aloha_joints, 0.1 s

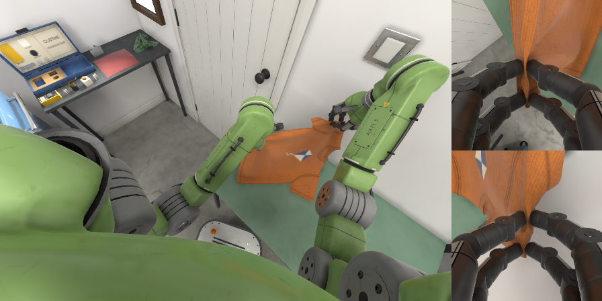R joints 9 4 71 59 121 156 81, 585 -246 1091, 32 7 -95, 84 45 31, 0, tips 18 -6 147, 18 9 147, -18 5 148, -18 -11 147. L joints -32 -35 86 79 45 -145 111, 441 32 1040, 37 1 -93, -82 -46 -33, 0, tips 19 6 147, 18 -10 148, -18 -7 148, -18 9 147. Torso joints 735. Base. Camera 96 19 1565, 46 15 -87, 30 -95 0
[-0.559, -0.604, 1.493, 1.385, 0.790, -2.528, 1.932, 0.00, 0.019, 0.006, 0.147, 0.018, -0.010, 0.148, -0.018, -0.007, 0.148, -0.018, 0.009, 0.147, 0.154, 0.065, 1.243, 1.028, 2.103, 2.721, 1.415, 0.00, 0.018, -0.006, 0.147, 0.018, 0.009, 0.147, -0.018, 0.005, 0.148, -0.018, -0.011, 0.147, 0.735, 0.000, 0.000, 0.000]

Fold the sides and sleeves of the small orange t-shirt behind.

[-0.558, -0.531, 1.465, 1.401, 0.757, -2.508, 1.818, 0.00, 0.018, -0.024, 0.128, 0.018, 0.033, 0.118, -0.018, 0.035, 0.117, -0.018, -0.032, 0.119, 0.199, 0.042, 1.261, 1.105, 2.113, 2.736, 1.455, 0.00, 0.019, 0.024, 0.129, 0.018, -0.032, 0.119, -0.018, -0.037, 0.116, -0.018, 0.030, 0.119, 0.735, 0.000, 0.000, 0.000]
